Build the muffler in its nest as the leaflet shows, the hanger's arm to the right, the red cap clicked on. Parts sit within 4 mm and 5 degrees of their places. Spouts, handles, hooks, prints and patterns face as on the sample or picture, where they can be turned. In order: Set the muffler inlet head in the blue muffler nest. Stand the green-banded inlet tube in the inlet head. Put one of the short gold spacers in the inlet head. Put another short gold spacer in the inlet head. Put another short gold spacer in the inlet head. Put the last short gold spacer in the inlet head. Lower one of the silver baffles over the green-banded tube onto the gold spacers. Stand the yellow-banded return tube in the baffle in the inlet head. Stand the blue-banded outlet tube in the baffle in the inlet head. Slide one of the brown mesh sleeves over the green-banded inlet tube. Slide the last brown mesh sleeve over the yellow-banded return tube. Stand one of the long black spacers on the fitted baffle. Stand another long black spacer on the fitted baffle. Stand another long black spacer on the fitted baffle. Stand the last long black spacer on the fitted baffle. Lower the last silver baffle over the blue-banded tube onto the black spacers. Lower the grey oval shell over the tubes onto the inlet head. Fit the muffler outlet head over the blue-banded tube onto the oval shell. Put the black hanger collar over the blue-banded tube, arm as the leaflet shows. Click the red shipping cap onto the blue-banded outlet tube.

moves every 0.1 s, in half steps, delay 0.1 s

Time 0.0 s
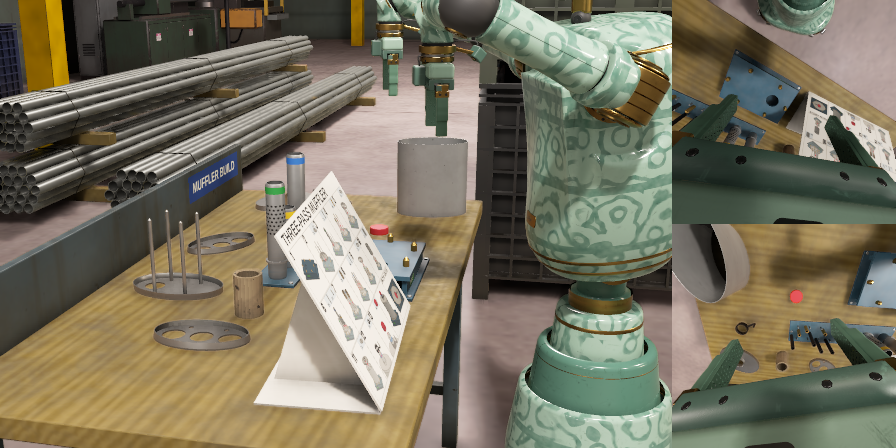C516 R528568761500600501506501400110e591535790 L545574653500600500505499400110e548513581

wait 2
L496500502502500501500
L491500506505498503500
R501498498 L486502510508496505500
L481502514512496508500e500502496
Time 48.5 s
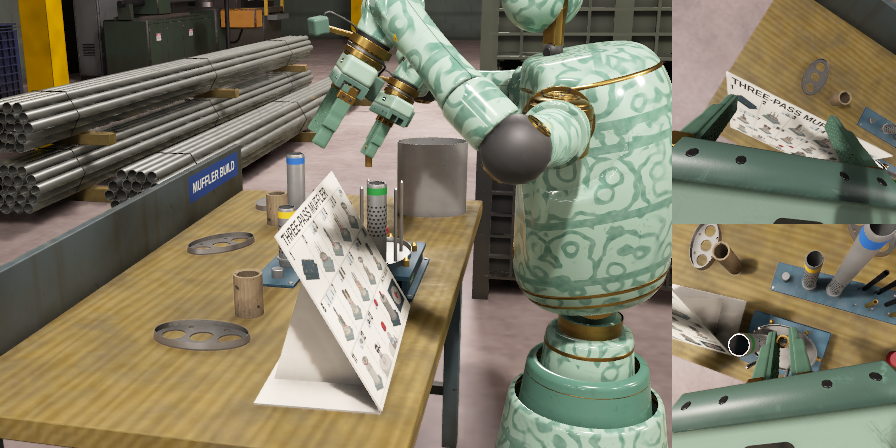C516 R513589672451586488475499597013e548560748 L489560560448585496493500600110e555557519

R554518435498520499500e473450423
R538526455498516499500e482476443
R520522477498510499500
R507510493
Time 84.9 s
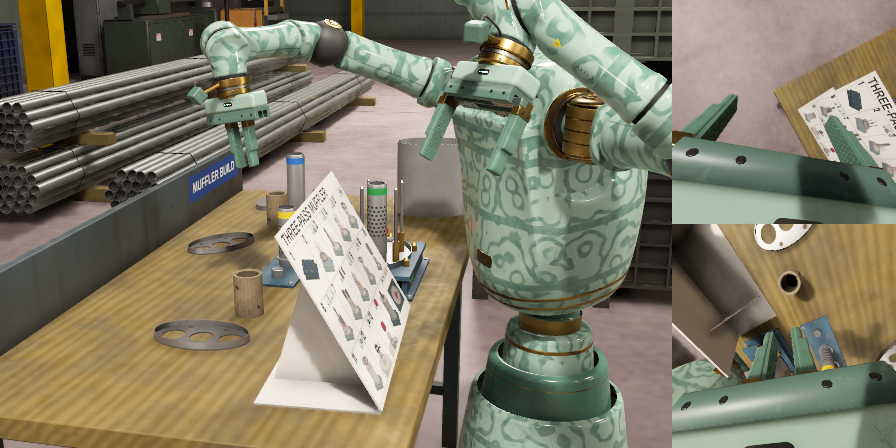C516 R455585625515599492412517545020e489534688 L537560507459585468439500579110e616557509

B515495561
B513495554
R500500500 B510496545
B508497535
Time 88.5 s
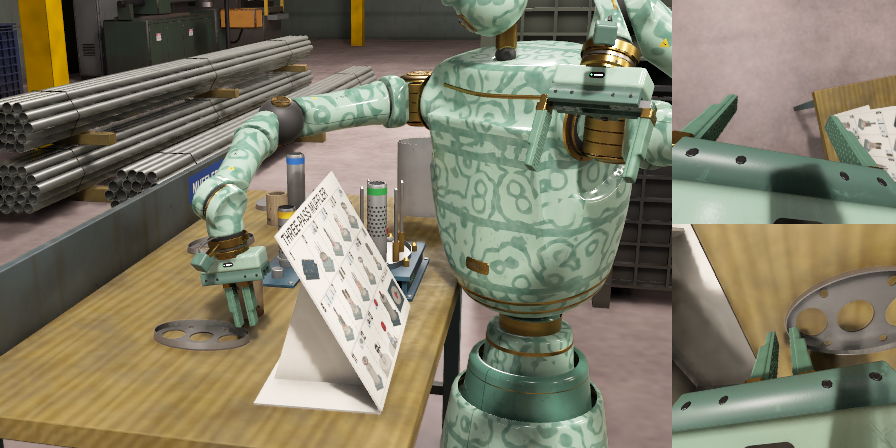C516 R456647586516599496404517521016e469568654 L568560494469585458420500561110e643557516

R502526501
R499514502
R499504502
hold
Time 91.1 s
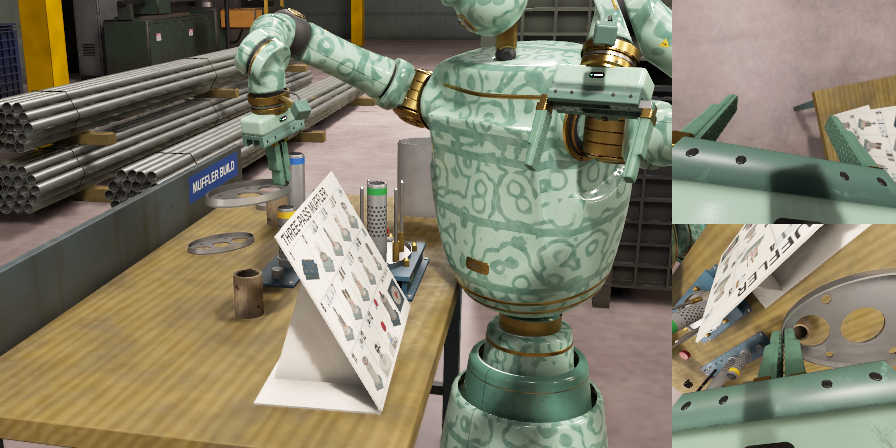C516 R473584605509599514447517417004e473526669 L568560494469585458420500561110e643557516

R569440556502442501500
R575460557500442500500
R575492557501442498500e509480541
R565518551501446498500e501494532
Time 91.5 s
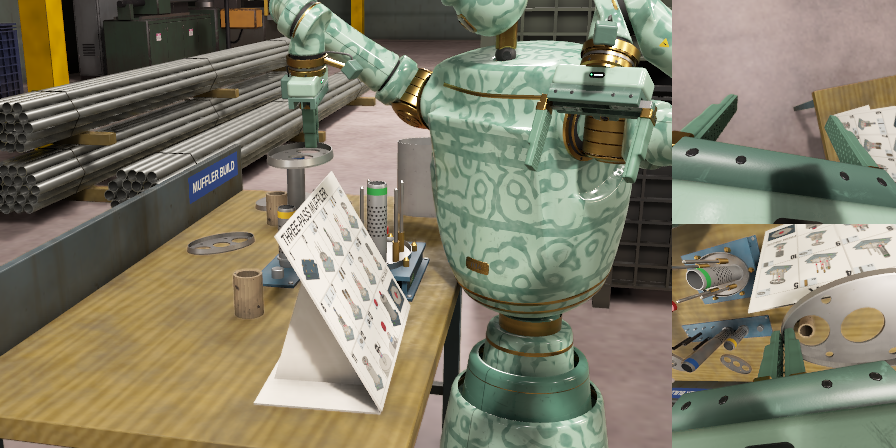C516 R487572616501599517487517402004e477517679 L568560494469585458421500561110e643557516

R547532537501456498500e495506518
R528534523498468499500
R513522509498484499500
R505506503
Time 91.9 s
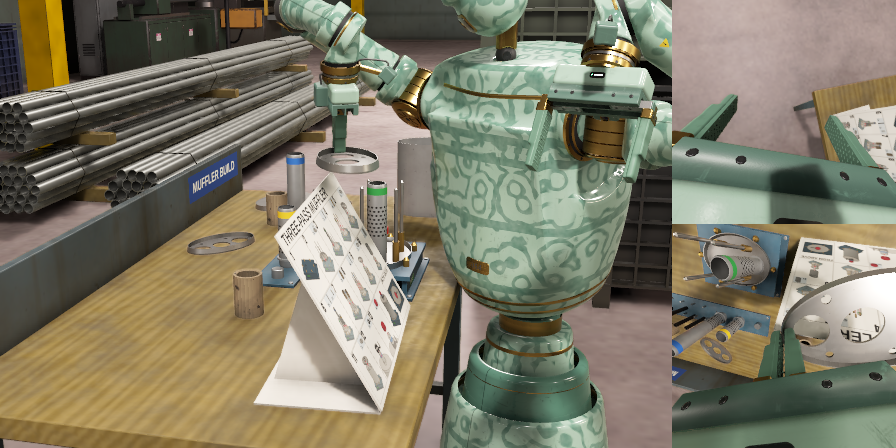C516 R498578624496598517519518403004e477517684 L568560494469585458421500561110e643557516

hold
hold
B499500499
B496499492
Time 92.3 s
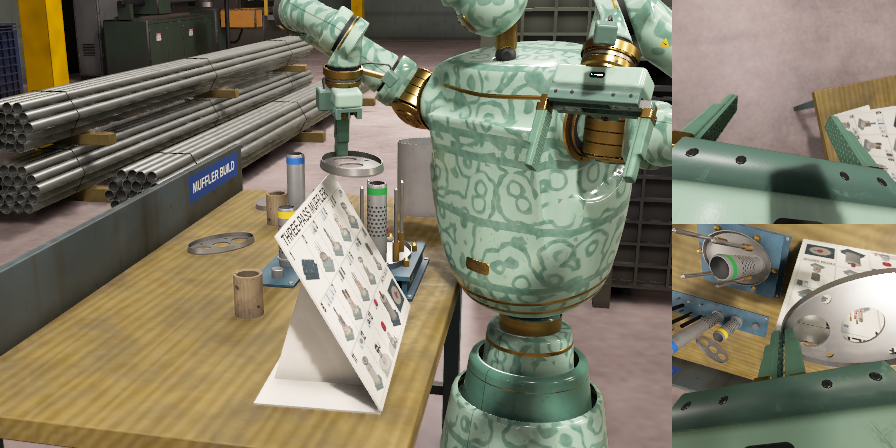C516 R498579625496598517521518404004e477517684 L568560494469585458421500561110e643557516

B489498478
B481496462
B474495448
B469495438
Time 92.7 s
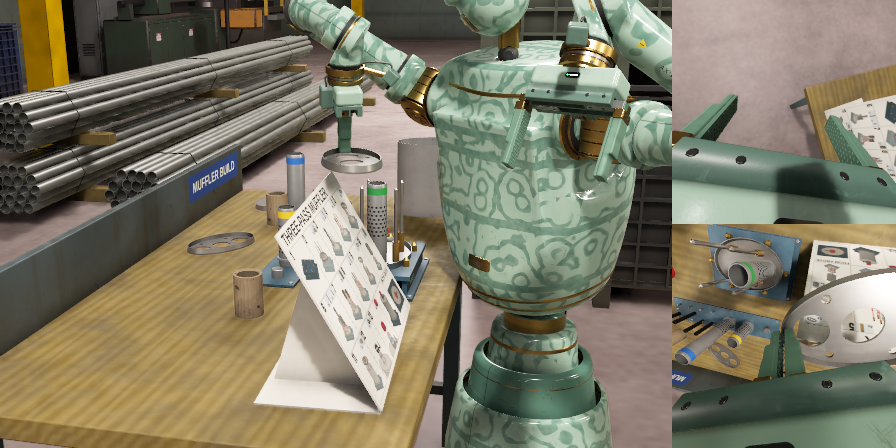C516 R500579636498598518513518402004e482517694 L560560500466585461426500567110e638557517

B465495431
B463494428
B464494429
B467495435
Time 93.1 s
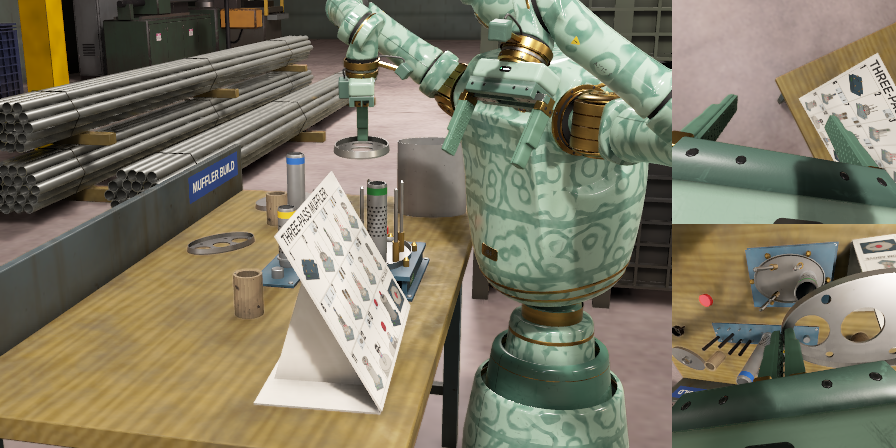C516 R511579666501598517493518402004e503517725 L541560521458585469441500581110e622557521

B471495443
B478496456
B485497469
B492499485
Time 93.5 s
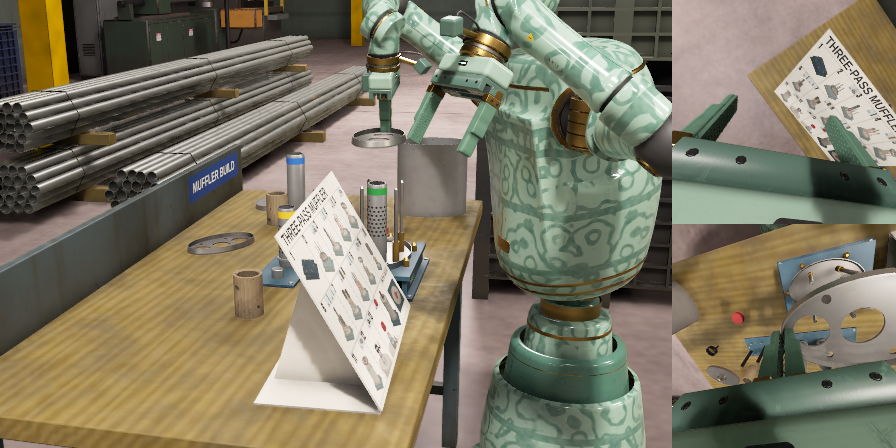C516 R523579687504598517478517404004e526517748 L530560539454585476454501589110e608557527

hold
hold
hold
hold
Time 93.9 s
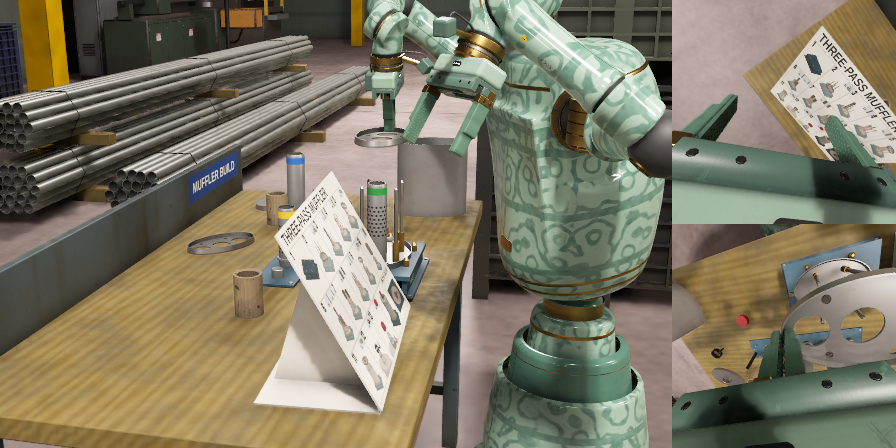C516 R524579688504598517476518404004e530517751 L529560540454585476455500589110e607557528

hold
hold
R501486491
R502476482
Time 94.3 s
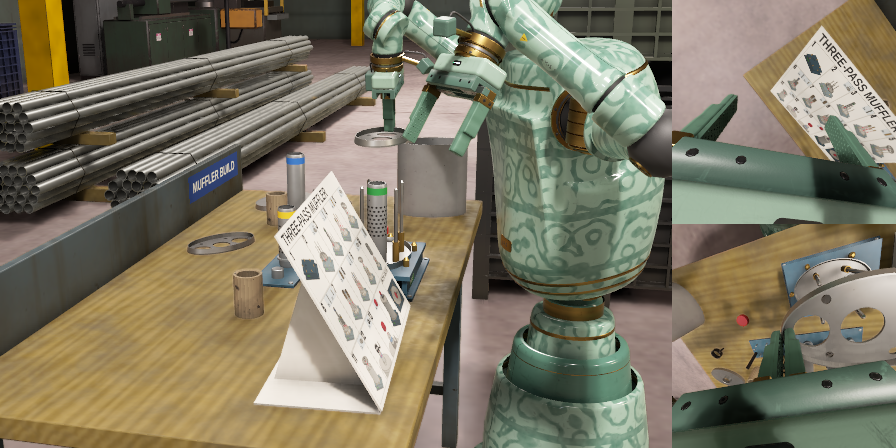C516 R524579688504598517476518404004e530517751 L529560540454585476455500589110e607557528

R505482470
R505500466500498500500
R503524473
R500542488
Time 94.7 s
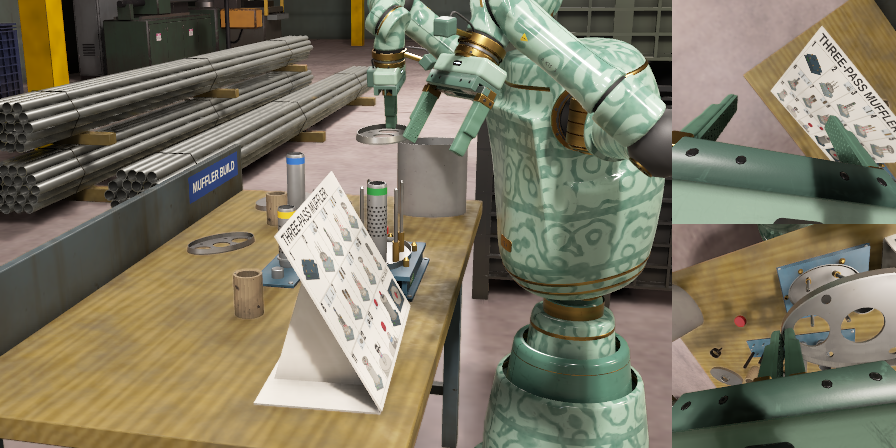C516 R525577682504598518477518404004e530516746 L529560540454585476455500589110e607557528

R500558514
R499566535
R498556537
R499540528
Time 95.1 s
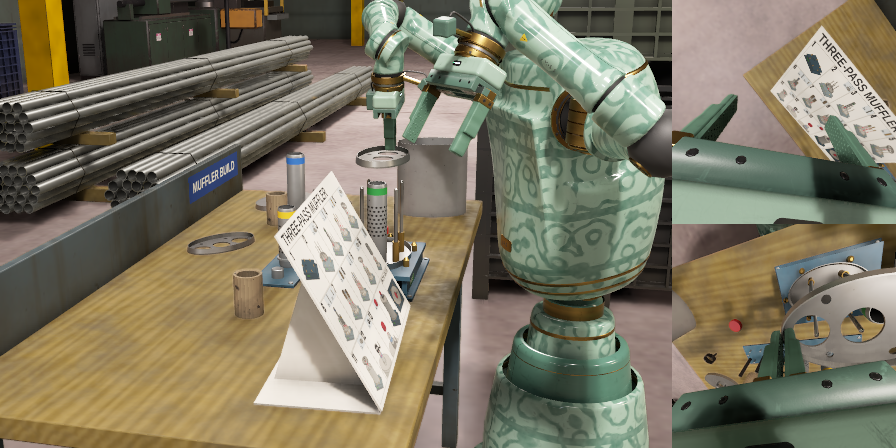C516 R524590686504598517477518404004e526522747 L529560540454585476455500589110e607557528

R501520513500500500500
hold
hold
hold
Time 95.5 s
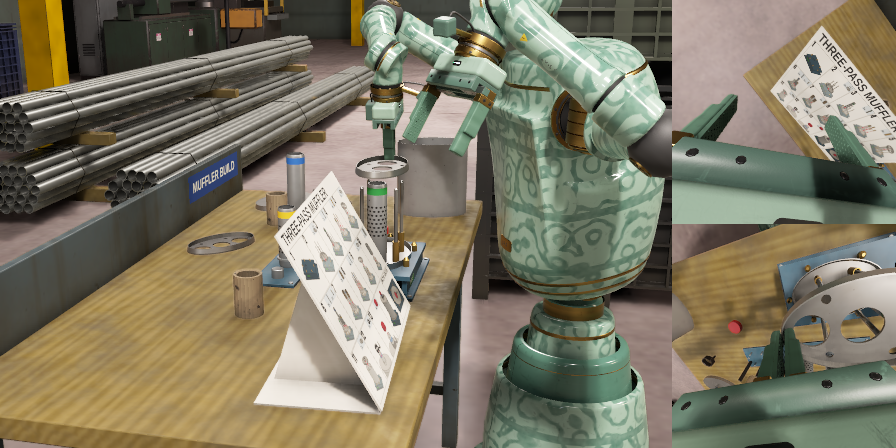C516 R524594688504598518477518404004e525525750 L529560540454585476455500589110e607557528

hold
R500508500500498500500
R500520500
R500524500
R502522501
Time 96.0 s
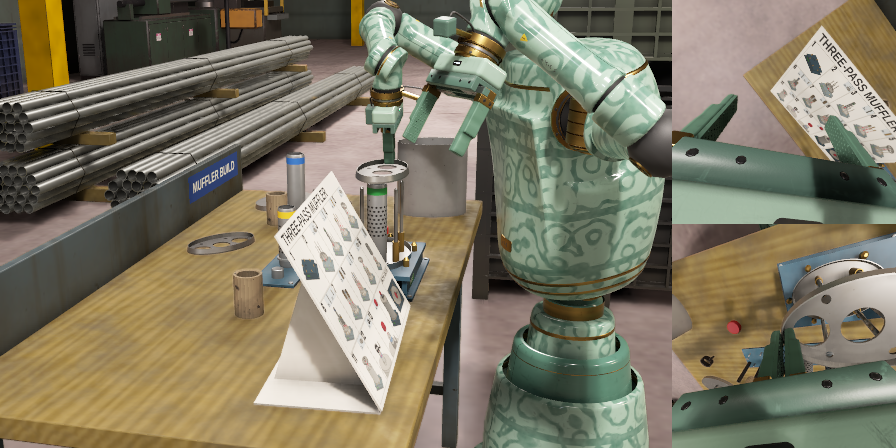C516 R524597688504598518478519404004e524526749 L529560540454585476455500589110e607557528

R502522501
R502522501
R500526500
R500532500
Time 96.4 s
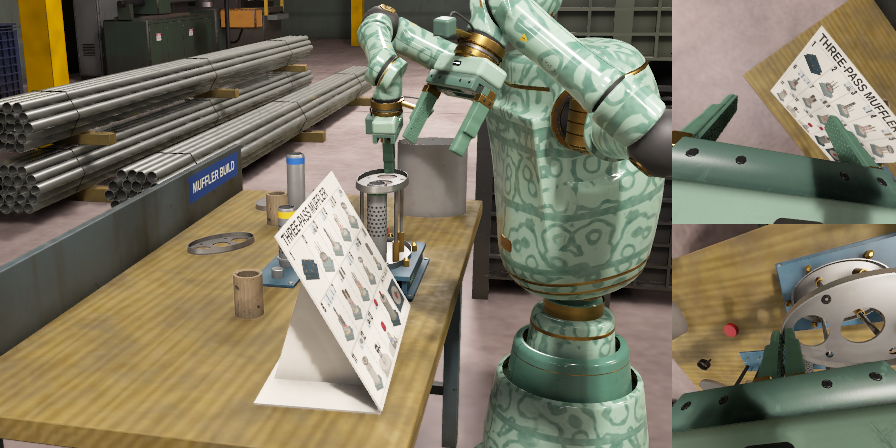C516 R524602689504598518478519404004e522529749 L529560540454585476455500589110e607557528

R500546500
R500560500
R502566501
R502568501
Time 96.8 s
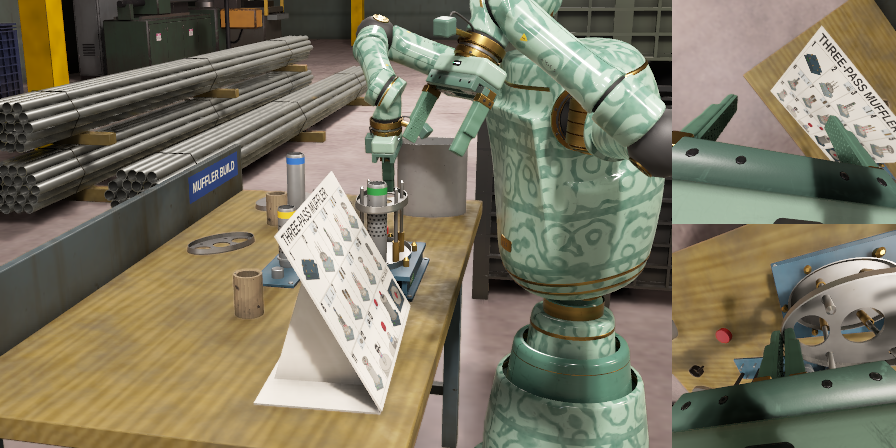C516 R523613689504598518478519404004e519534747 L529560540454585476455500589110e607557528

R502564501
R500556500
R501542498
R501526498
